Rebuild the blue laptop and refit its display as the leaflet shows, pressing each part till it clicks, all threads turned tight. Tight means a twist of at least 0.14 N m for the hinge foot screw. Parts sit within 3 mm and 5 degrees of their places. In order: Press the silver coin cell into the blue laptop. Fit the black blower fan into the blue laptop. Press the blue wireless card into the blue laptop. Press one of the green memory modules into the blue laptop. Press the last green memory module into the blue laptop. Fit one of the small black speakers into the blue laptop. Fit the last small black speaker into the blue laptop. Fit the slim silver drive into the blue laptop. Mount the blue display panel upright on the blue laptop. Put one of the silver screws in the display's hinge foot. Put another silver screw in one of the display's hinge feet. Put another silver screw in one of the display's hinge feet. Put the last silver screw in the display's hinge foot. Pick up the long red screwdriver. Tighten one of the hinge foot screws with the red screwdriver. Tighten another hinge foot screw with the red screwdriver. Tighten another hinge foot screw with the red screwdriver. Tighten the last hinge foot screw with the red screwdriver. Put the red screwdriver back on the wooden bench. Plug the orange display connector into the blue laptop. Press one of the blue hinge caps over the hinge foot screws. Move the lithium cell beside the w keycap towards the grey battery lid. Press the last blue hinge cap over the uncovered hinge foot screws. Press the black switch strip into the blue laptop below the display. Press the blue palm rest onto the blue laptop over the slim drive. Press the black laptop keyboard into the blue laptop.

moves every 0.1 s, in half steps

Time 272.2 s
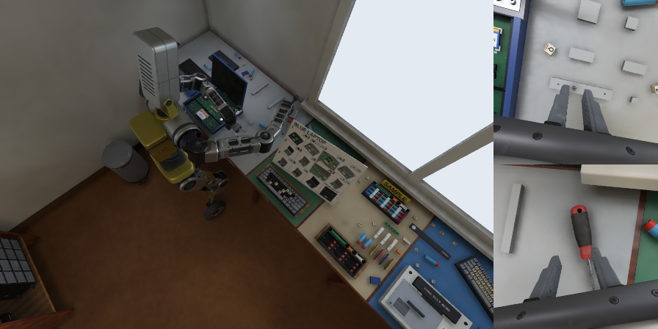C565 R552801467520589540589501455044e508735383 L471804443515598514567501426020e420755494

R551500520
R525502510501498498500
hold
hold
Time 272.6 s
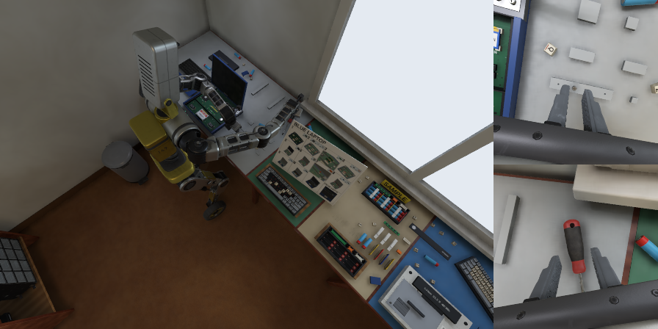C565 R558801470520588542590500457044e505737391 L471804444515598514567500426020e420755494

hold
R498528499501502498500 L500520500
R496554499501506498500 L500540500
R494562498 L502546501
